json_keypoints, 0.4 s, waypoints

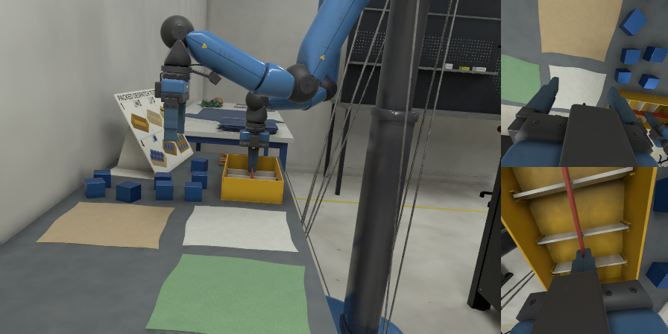R 313 -17 855, 0 2 -100, 100 1 0, 3. L 511 342 1021, 0 0 -100, 0 -100 0, 94. Base. Camera 347 1302 1193, -2 -97 -25, -100 0 7
{"right": {"points": [313.4, -19.7, 975.1, 301.6, -17.4, 855.1, 324.9, -17.3, 855.1]}, "left": {"points": [511.0, 341.8, 1140.7, 511.0, 284.8, 1020.7, 511.0, 398.8, 1020.7]}, "base": [0.0, 0.0, 0.000]}

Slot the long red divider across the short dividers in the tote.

{"right": {"points": [313.5, -19.8, 967.1, 303.2, -17.4, 847.1, 323.7, -17.3, 847.1]}, "left": {"points": [511.1, 341.7, 1140.7, 511.0, 284.7, 1020.7, 511.0, 398.7, 1020.7]}, "base": [0.2, 0.1, 0.000]}
